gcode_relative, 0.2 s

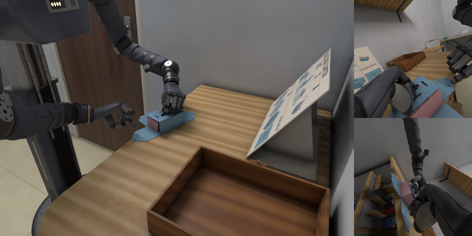R 304 8 35, 71 19 -68, 33 76 56, 0, tips 21 44 80, 17 48 125, 7 44 74, -10 40 66, -22 39 60. L 402 83 49, -1 -56 -83, -62 65 -44, 0, tips 21 -44 80, 17 -48 124, 6 -43 74, -10 -40 66, -22 -39 60. Base. Camera 698 -604 478, -30 81 -51, 94 34 0

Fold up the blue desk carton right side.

T1 G91 G1 X-6.4 Y9.1 Z-24.3 A-5.4 B-11.4 C3.1 S0.0
